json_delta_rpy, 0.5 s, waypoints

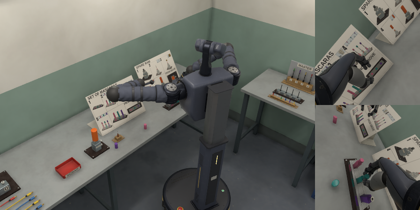R 504 -75 98, 0 2 -100, 39 92 2, 8, tips 14 34 124, 24 58 125, 6 58 125, -10 43 56, -22 41 51. L 468 280 170, 0 -1 -100, -100 0 0, 31, tips 15 -24 125, 24 -70 125, 7 -70 125, -10 -41 66, -22 -39 60. Base. Camera -1287 996 1494, 72 -36 -59, -45 -89 0

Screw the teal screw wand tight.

{"right": {"position": {"x": -1.4, "y": 0.8, "z": -1.5}, "rotation": {"roll": 0.1, "pitch": 0.2, "yaw": -14.9}, "grip": 0.00, "thumb": {"thumb_x": 3.9, "thumb_y": 16.0, "thumb_z": -6.0}, "index": {"index_x": -1.7, "index_y": -9.5, "index_z": -3.8}, "middle": {"middle_x": -0.5, "middle_y": -7.6, "middle_z": -4.2}, "ring": {"ring_x": -0.1, "ring_y": -0.6, "ring_z": 0.0}, "little": {"little_x": 0.5, "little_y": -0.4, "little_z": 0.3}}, "left": {"position": {"x": 0.2, "y": 0.2, "z": -0.3}, "thumb": {"thumb_x": -0.7, "thumb_y": -0.1, "thumb_z": 0.1}, "index": {"index_x": 0.0, "index_y": 0.3, "index_z": 0.0}, "middle": {"middle_x": 0.0, "middle_y": -0.1, "middle_z": 0.0}, "ring": {"ring_x": 0.0, "ring_y": 0.2, "ring_z": -0.7}, "little": {"little_x": 0.2, "little_y": 0.1, "little_z": 0.0}}}
